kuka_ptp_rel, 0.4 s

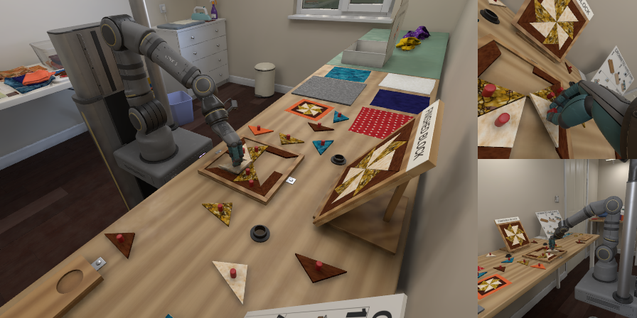R joints 3 -12 9 133 -46 28 68, 443 -10 39, 12 -4 -99, 89 -44 12, 6, tips 13 30 104, 18 49 105, 3 49 105. Torso joints 357. Base. Camera 782 -443 462, -48 64 -60, 82 57 -5

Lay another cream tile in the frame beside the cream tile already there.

PTP_REL {A1 -0.80, A2 0.78, A3 -1.61, A4 -0.85, A5 2.94, A6 0.53, A7 -3.82}
GRIP(0.0)
